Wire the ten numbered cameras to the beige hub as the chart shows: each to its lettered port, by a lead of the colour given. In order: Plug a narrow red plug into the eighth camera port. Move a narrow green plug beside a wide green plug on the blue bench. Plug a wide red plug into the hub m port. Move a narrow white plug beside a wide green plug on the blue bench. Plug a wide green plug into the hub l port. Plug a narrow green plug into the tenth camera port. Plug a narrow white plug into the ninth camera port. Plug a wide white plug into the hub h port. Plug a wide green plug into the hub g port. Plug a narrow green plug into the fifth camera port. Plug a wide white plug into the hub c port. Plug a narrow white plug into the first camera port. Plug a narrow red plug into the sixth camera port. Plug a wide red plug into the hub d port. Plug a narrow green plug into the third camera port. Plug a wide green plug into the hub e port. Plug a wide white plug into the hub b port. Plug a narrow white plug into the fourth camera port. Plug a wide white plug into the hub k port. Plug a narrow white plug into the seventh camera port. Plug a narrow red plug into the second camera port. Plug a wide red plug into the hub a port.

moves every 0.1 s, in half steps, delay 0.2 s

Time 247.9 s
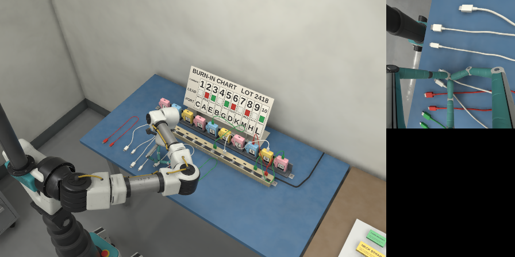C549 R442874525474594478573534560006t500488668i506504668m491505668e478797451

R508466508t500505500
Rt500505500
R498494501t500505500
Rt500502498i497498498m504498498
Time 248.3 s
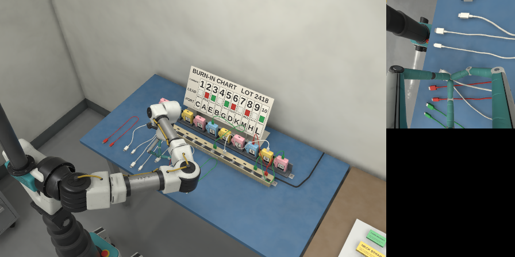C549 R443869527474594478573534560003t500495668i506504668m491505668e478794452

Rt500503496i493495496m508496495
Rt500505495i490494494m510494494
Rt500506496i489494494m510495494
R498494501502500499500
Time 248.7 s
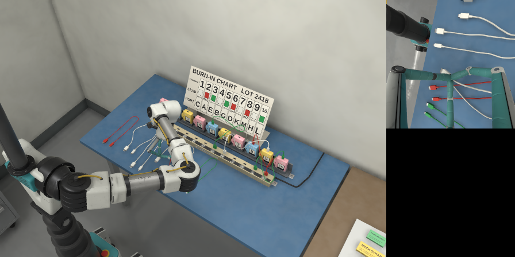C549 R443869527474594478573534560000t500496665i506503667m492503667e478794452

R503480512511498491500
R511462526523496483500
R515452539531494476500
R516454546534494474500e509476485
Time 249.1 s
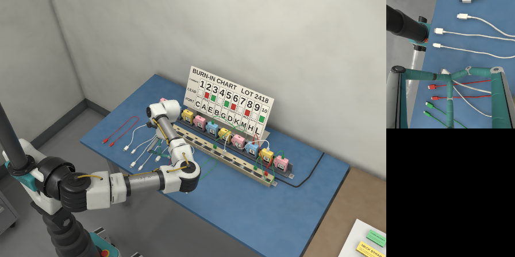C549 R445865530480597486574524563000t500496665i506503667m492503667e479793451

R516460552534494474500
R517464554533494475500
R518470556533494475500
R519474557533494475500
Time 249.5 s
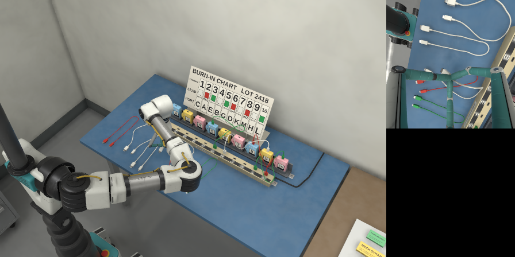C549 R449859539494600504573502568000t500496665i506503667m492503667e480789449

R518476560534494474500
R519480559534494474500
R518484562534494474500
R521490563534494474500
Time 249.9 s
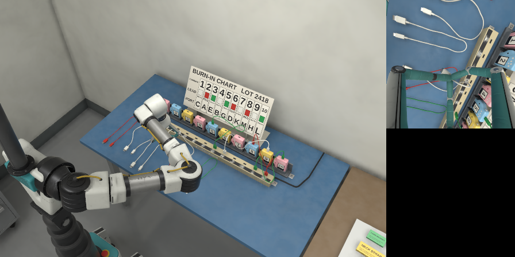C549 R454855551509597524569477568000t500496665i506503667m492503667e480790449

R521494563534494474500e498520495
R523500562534494474500
R524508559534494474500
R526516559534494474500
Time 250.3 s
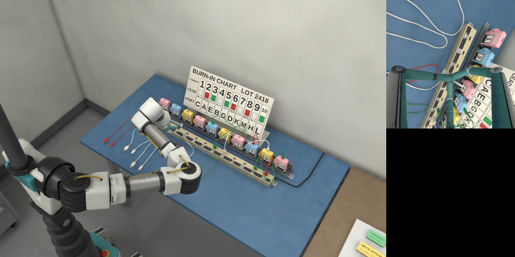C549 R460854566524586546560450563000t500496665i506503667m492503667e479793449

R526528554533496475500
R525538546532496477500
R518546536521496484500
R512544523e490528498
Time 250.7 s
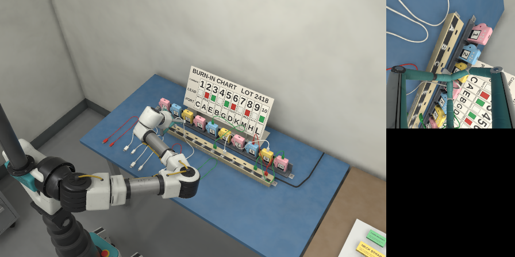C549 R466859576534571561550431553000t500497665i506503667m492503667e477802448

R506528515
hold
hold
hold
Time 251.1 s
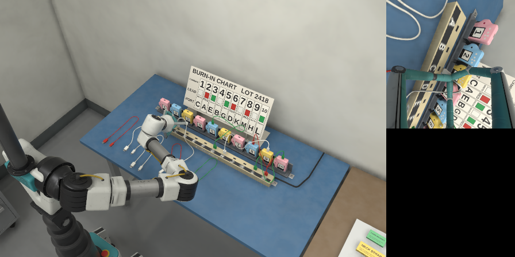C549 R467863579535569564548429551000t500497665i506503667m492503667e475806449

R498504501492498497500
R498508501485494496500
R496508502
R498508501
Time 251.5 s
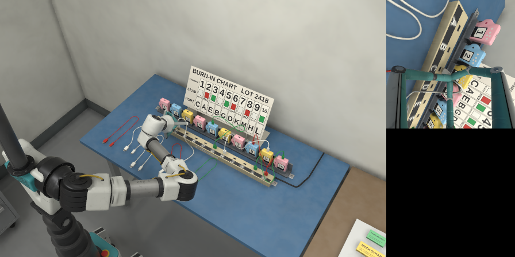C549 R467865579534571561545431556000t500497665i506503667m492503667e475805450

R497506499497500499500
R497506499i490494494
hold
hold
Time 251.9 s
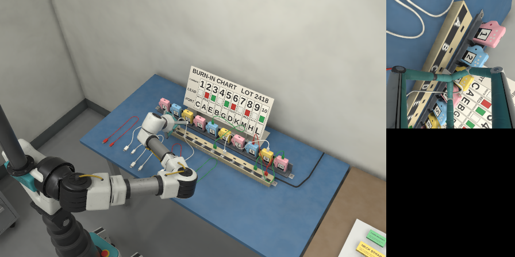C549 R467865579535572560545431557000t500497665i506503667m492503667e475804451

R497500497
R497494497
R496494495
R498494495
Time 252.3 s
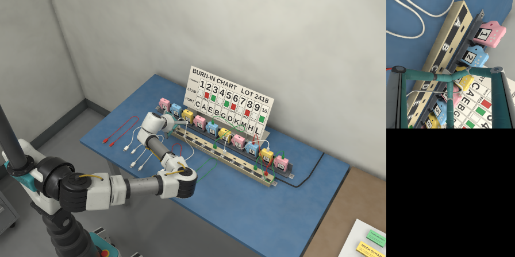C549 R467865579535572560545431557000t500497665i506503667m492503667e475804451

hold
R497498497
R497504499
R497506499
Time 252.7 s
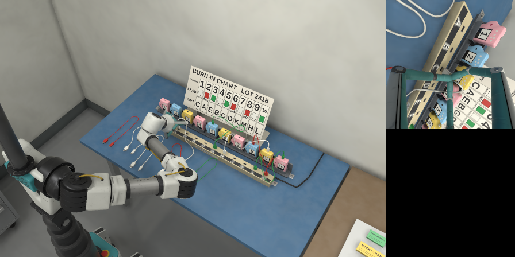C549 R467865578535572560545431557000t500497665i506503667m492503667e475804451

R497506499
R497506499
R498506501501500502500
R498504501
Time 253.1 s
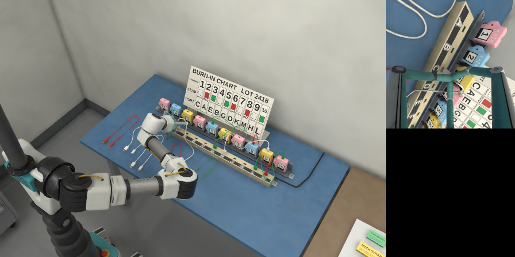C549 R467865578535572560545431557000t500497664i506503667m492503667e475805450

hold
hold
R497508499
R497514499
R497518497
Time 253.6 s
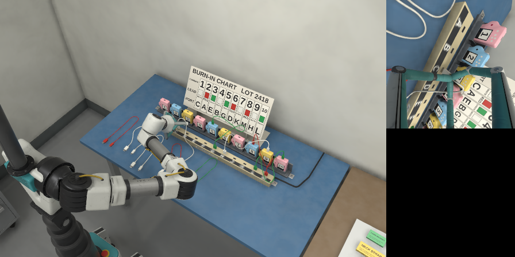C549 R467866578534572560545431557000t500498664i506504667m492503667e475805450

R498522496
R498524496
R498526496
hold
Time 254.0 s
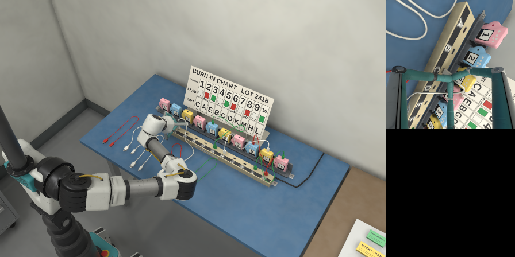C549 R467867578534572560545431557000t500498663i506505667m492505667e475806450

hold
hold
hold
R497504499t500503499
